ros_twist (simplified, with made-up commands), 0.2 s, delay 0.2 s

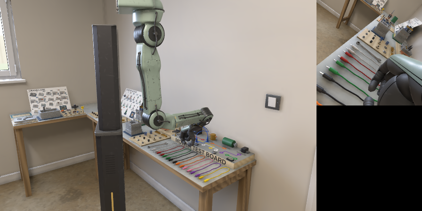R 348 221 81, -2 -1 -100, -43 90 0, 5, tips 22 40 128, 24 74 130, 8 53 90, -14 49 80. Base. Camera -58 -1091 671, 16 96 -23, 99 -16 0

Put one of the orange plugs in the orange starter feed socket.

twist: {linear: {x: -0.060, y: -0.162, z: -0.094}, angular: {x: -0.33, y: 0.76, z: 0.02}}
gripper: {position: 0.005}
thumb: {thumb_x: 0.000, thumb_y: 0.000, thumb_z: 0.000}
index: {index_x: 0.000, index_y: 0.000, index_z: 0.000}
middle: {middle_x: 0.000, middle_y: 0.000, middle_z: 0.000}
ring: {ring_x: 0.000, ring_y: 0.000, ring_z: 0.000}
cmd_vel: {linear: {x: 0.000, y: 0.000}, angular: {z: 0.00}}
